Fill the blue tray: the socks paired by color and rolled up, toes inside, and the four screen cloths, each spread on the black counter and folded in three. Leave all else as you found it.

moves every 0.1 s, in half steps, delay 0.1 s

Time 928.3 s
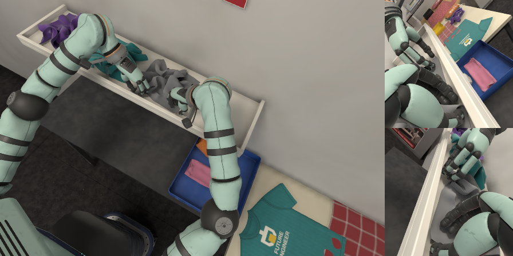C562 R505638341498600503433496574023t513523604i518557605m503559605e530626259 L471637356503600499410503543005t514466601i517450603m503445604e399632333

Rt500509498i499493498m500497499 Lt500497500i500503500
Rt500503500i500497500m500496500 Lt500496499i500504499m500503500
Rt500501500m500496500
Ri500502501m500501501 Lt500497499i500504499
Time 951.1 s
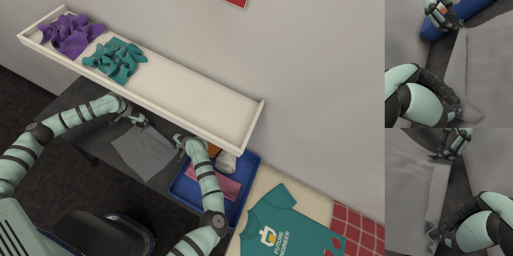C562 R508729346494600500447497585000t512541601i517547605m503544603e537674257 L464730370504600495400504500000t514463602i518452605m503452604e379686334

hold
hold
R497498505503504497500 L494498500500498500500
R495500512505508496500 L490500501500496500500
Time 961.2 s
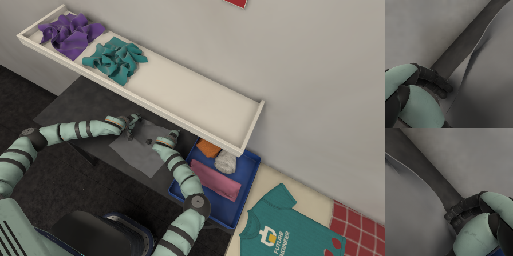C562 R504738357503600506547493588065t513497603i518574605m503574605e523673269 L456738375503600506454507412065t513504603i518426605m503427605e372692331

R504500505500500500500t500494499i500505500m500504500 L504500505t500505500i500494500m500494500
R504500505t500495500i500505500m500505500 L504498505500500500500i500495500m500495500
R504498505i500505500m500505500 L504498505t500503499i500494500m500494500
R504498505500500500500t500498500i500505500m500505500 L504498505500500500500i500495500m500494500
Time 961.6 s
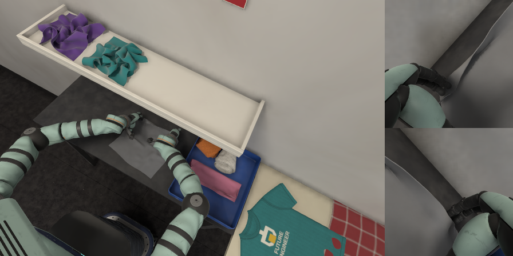C562 R504738358503600505546494588079t513489602i518581605m503581605e522673270 L457738377503600505454506412078t513510603i518420605m503420605e373692331

R504500505i500505499m500506500 L504498505t500503499m500491500
R504498505i500504499 L504498505500500500500t500501499i500497500
R503498503m500504500 L503498503t500502499i500496499m501492499
R501498502t500503501 L501498502t500499500m501497500
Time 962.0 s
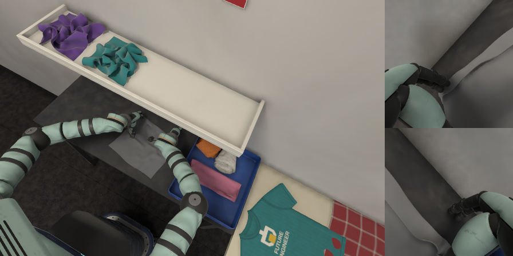C562 R505738360502600504546495588081t513485602i518588605m503588605e521673271 L458738378502600505454505411081t513513602i518413605m503411605e375691331

Rt500504501i500501500 Lt500498500m500499500
Rt500505502 Lt500496501m500502500
Rt500506502 Lt500495501
Rt500506502 Lt500495502m500501500
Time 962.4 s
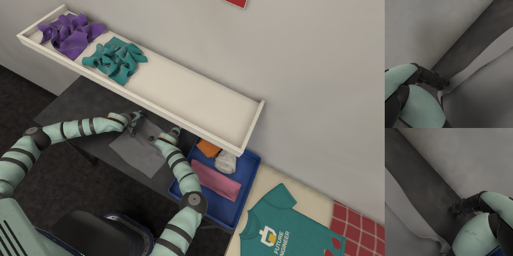C562 R505738360502600504546495589081t513487602i518589604m503589605e521673271 L458738379503600505454505412081t513511602i518413605m504409605e375691331

Rt500506502 Lt500495502
Rt501506501 Lt500494502
L503500500
Rt501505501 Lt500494501
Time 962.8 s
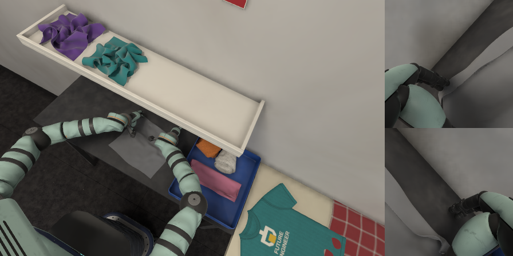C562 R505738360502600504546495589081t513489603i518589604m503589605e521673271 L458738378503600505454505411081t513508603i518413605m504410605e375691331

Rt501504501 L500500500t501495501
hold
Rt501504501
Lt501498500
Lt501499499
Lt500501499
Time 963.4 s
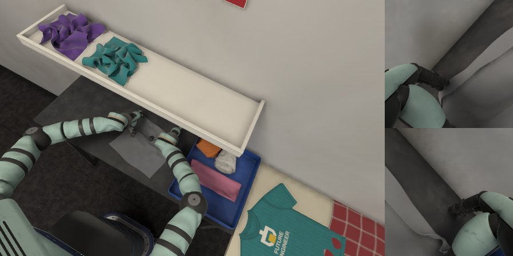C562 R505738360502600504546495589081t513492604i518589604m503589605e521673271 L458738379502600505454505411081t513505604i518413605m504410605e375691331

Rt501503500 Lt500501499
Rt501501499 Lt501500500
Lt500499500
hold
